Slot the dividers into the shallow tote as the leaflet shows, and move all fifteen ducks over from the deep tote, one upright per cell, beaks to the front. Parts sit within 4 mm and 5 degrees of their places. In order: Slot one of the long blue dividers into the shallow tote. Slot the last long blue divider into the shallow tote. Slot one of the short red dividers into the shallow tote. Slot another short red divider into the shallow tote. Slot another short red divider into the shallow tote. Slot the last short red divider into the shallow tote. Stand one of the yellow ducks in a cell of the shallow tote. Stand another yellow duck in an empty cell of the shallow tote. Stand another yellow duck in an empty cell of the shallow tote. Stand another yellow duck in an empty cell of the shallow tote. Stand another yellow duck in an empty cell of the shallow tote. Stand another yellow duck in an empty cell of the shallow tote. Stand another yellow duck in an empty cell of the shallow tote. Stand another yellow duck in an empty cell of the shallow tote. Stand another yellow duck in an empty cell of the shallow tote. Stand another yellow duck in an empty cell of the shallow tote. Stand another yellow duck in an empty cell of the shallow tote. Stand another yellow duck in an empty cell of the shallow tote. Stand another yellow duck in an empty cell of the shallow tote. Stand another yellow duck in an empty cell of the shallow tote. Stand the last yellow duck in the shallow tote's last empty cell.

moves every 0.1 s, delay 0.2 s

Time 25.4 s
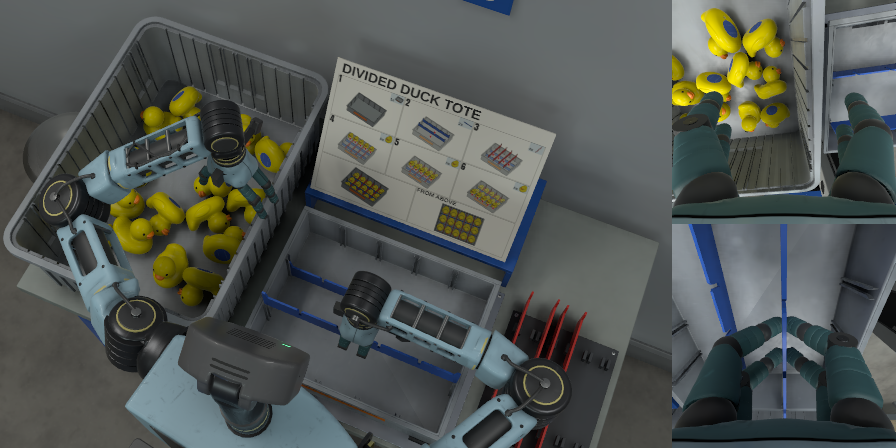C566 R505889369497600502461500408000t518494630i519507630m481507631r481494630e572837329 L449860430500600500586500448112t519566631i519434631m481434631r481566631e382837410

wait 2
R501500498
R501502498500500499500
R501505498499500499500
R501507498499500498500
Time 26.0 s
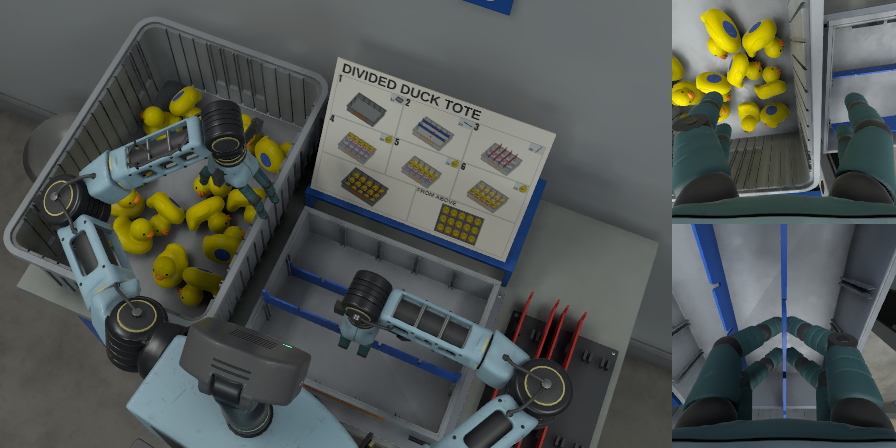C566 R505889369497600502461500408000t518494630i519507630m481507631r481494630e572837329 L449860430500600500586500448112t519566631i519434631m481434631r481566631e382837410

R501507499
R501499499500500500500
R502497498
hold
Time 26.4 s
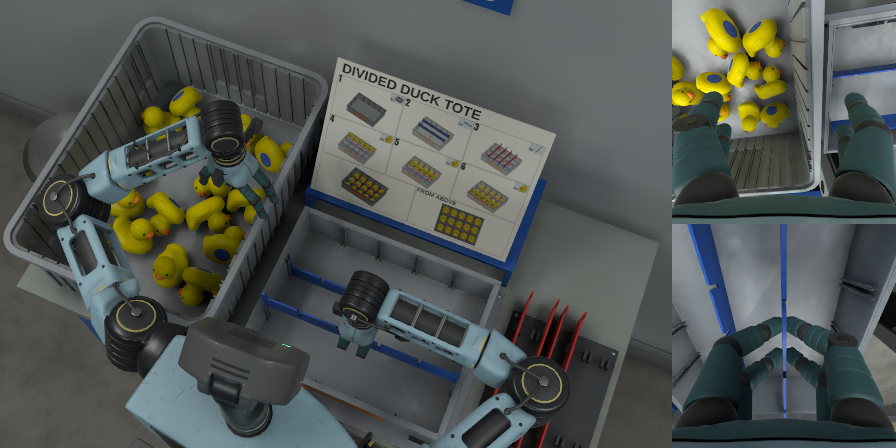C566 R505891369498600501461500408000t518494630i519507630m481507631r481494630e572838330 L448860430500600500586500448112t519566631i519434631m481434631r481566631e382837410

hold
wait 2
R501500499500500499500
hold
R501501499500501498500
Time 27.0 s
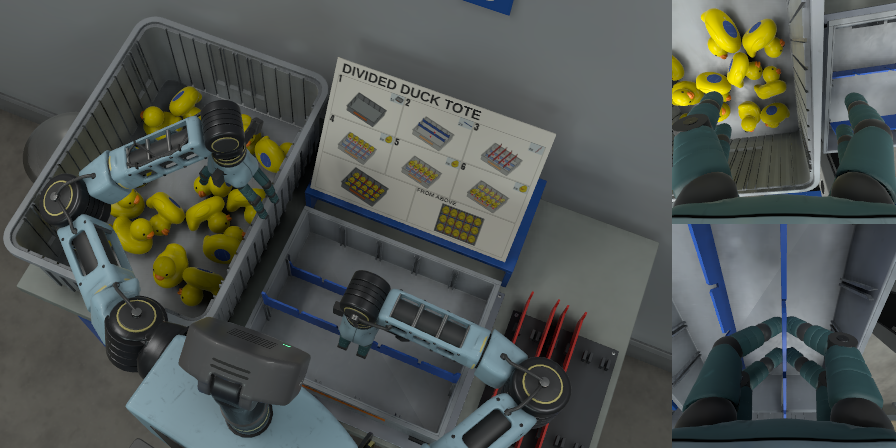C566 R505890369498600501462500408000t518494630i519507630m481507631r481494630e572838330 L449860430500600500586500448112t519566631i519434631m481434631r481566631e382837410

R501503499
R501505499500500498500
R501507499
R501507499
